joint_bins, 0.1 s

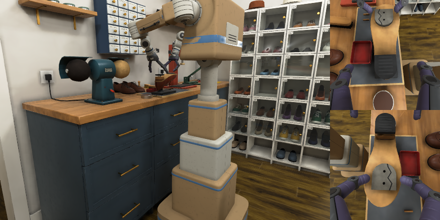R joints 91 44 -96 90 -63 19 140, 432 -215 1081, 0 47 -88, 100 -2 0, 57, tips 0 -37 136, 0 37 136. L joints 77 4 -76 68 -67 0 149, 431 -64 1084, 0 -57 -82, -100 0 0, 126, tips 0 75 146, 0 -74 147. Torso joints 663. Base. Camera -510 1153 1135, 57 -79 -22, -81 -59 0

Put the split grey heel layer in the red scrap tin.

126 128 128 127 130 127 127 115 128 128 128 128 128 128 128 128 128 128 128 128 128 255 128 128 128 128 128 128 128 128 128 128
